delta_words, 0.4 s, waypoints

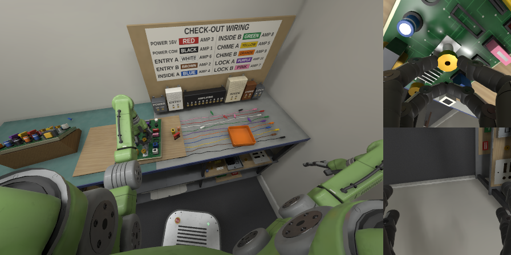R 565 581 163, 0 100 0, -12 0 99, 126, tips 18 -74 147, 18 74 147, -18 74 147, -18 -74 147. L -265 626 396, 14 98 -13, 69 0 72, 18, tips 19 17 146, 18 -17 146, -18 -6 142, -18 6 142. Base. Camera 707, 0 79 62, 100 0 0

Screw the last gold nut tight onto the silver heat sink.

R right 0 tipaway 0m500500500 L right 2 down 1 away 3 ccw 14 open 5t500502500i500497501m500498500r500502500 B500499500
